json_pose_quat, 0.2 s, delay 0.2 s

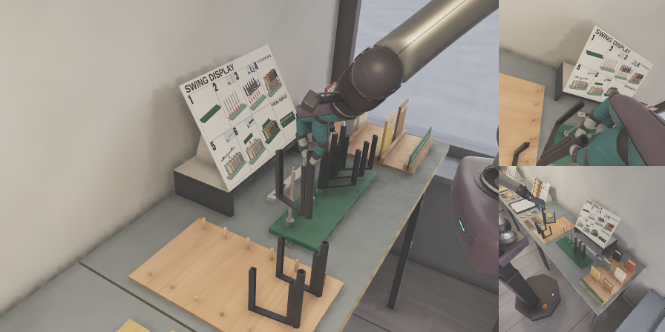R 432 4 325, 2 -2 -100, 68 -73 3, 2, tips 15 35 124, 16 59 125, 7 45 63, -10 43 56, -22 42 51. Base. Camera 393 773 773, 17 -83 -53, -98 -21 1
{"arm": {"position": [0.432, 0.004, 0.325], "rotation": [0.015, 0.931, 0.365, 0.007], "gripper": 0.002, "thumb": [0.015, 0.035, 0.124], "index": [0.016, 0.059, 0.125], "middle": [0.007, 0.045, 0.063], "ring": [-0.010, 0.043, 0.056], "little": [-0.022, 0.042, 0.051]}, "base": [0.000, 0.000, 0.000]}

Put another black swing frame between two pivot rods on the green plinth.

{"arm": {"position": [0.467, -0.050, 0.335], "rotation": [0.015, 0.981, 0.193, 0.003], "gripper": 0.000, "thumb": [0.017, 0.050, 0.119], "index": [0.019, 0.042, 0.119], "middle": [0.006, 0.045, 0.063], "ring": [-0.011, 0.043, 0.056]}}
